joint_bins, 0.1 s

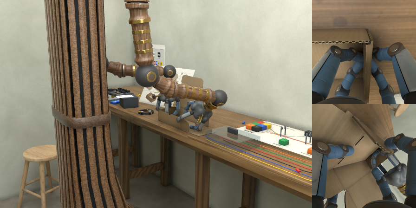R joints 45 0 -37 76 53 -90 -105, 492 -64 50, -5 81 -58, 1 58 81, 66, tips 0 -43 177, 69 4 178, 0 42 179, -100 -5 178. L joints -89 -11 63 92 7 -88 -17, 489 150 17, 0 5 -100, -74 68 4, 14, tips 0 21 175, 11 -1 169, 1 -12 169, -19 3 174. Torso joints 628. Base. Camera -649 -1583 594, 51 83 -23, 85 -52 -1

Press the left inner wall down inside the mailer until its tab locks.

128 128 128 128 128 128 128 117 128 128 128 128 128 128 128 128 128 128 128 128 129 132 128 125 119 127 127 0 128 128 128 128 128 128 128 128 128 128 128 128 128 128 128 128
